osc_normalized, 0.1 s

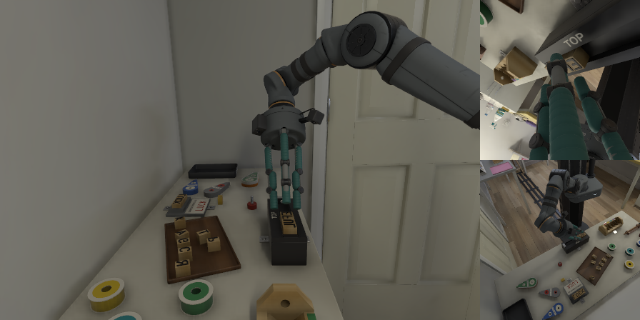R 502 -207 101, -10 64 -76, 11 -76 -64, 37. Base. Camera 459 311 320, 24 -94 -25, -97 -24 -4

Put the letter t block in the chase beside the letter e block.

[0.026, 0.004, 0.006, -0.016, 0.016, -0.101, 0.42, 0.000, 0.000, 0.000]
